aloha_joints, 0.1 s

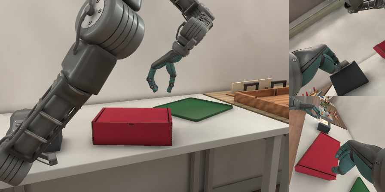R joints -49 20 -74 115 -80 -81 90, -27 9 967, 0 0 -100, 99 -15 0, 34, tips 15 22 124, 21 72 125, 4 71 125, -13 72 121. L joints -1 35 -32 53 -25 85 39, 337 225 890, 28 -84 -47, -14 45 -88, 0, tips 15 -40 124, 21 -52 125, 4 -52 125, -13 -51 122. Torso joints 568. Base. Camera -40 908 1145, 8 -97 -22, -100 -8 -1
[-0.011, 0.607, -0.560, 0.925, -0.428, 1.478, 0.684, 0.00, 0.015, -0.040, 0.124, 0.021, -0.052, 0.125, 0.004, -0.052, 0.125, -0.013, -0.051, 0.122, -0.862, 0.347, -1.291, 2.000, -1.393, -1.413, 1.575, 0.36, 0.015, 0.022, 0.124, 0.021, 0.072, 0.125, 0.004, 0.071, 0.125, -0.013, 0.072, 0.121, 0.568, 0.000, 0.000, 0.000]

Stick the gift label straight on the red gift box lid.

[-0.011, 0.607, -0.560, 0.926, -0.427, 1.478, 0.684, 0.00, 0.016, -0.052, 0.120, 0.020, -0.049, 0.124, 0.004, -0.049, 0.123, -0.013, -0.050, 0.121, -0.862, 0.346, -1.291, 2.000, -1.393, -1.413, 1.574, 0.36, 0.015, 0.022, 0.124, 0.021, 0.072, 0.125, 0.004, 0.071, 0.125, -0.013, 0.072, 0.121, 0.568, 0.000, 0.000, 0.000]
